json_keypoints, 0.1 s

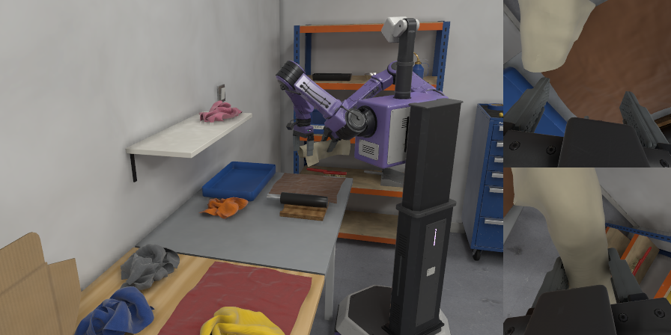R 485 23 134, 50 1 -86, 86 0 50, 52. L 430 206 152, 0 0 -100, -100 -1 0, 94. Base. Camera -1162 1340 732, 83 -45 -32, -48 -88 -3
{"right": {"points": [424.6, 22.4, 238.1, 453.7, 23.1, 116.2, 515.9, 23.1, 152.4]}, "left": {"points": [430.0, 205.3, 271.5, 373.0, 205.2, 151.6, 486.8, 206.3, 151.5]}, "base": [0.0, 0.0, 0.000]}

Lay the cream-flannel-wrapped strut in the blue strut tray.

{"right": {"points": [423.0, 22.4, 240.6, 456.4, 23.0, 121.1, 510.9, 23.1, 153.1]}, "left": {"points": [429.2, 205.3, 271.9, 372.2, 205.1, 151.9, 486.0, 206.2, 151.9]}, "base": [0.0, 0.0, 0.026]}
